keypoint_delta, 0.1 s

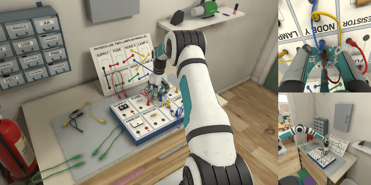R 109 734 887, 0 100 0, -85 0 53, 20, tips 0 -21 145, 20 -7 148, 10 13 146, -11 13 147, -16 -5 147. Base. Camera 811, 1 63 77, 100 -1 0

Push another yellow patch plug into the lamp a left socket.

R501499499511500494488500508t500495501i504499498m505507500r496507500l493498500 B500500500
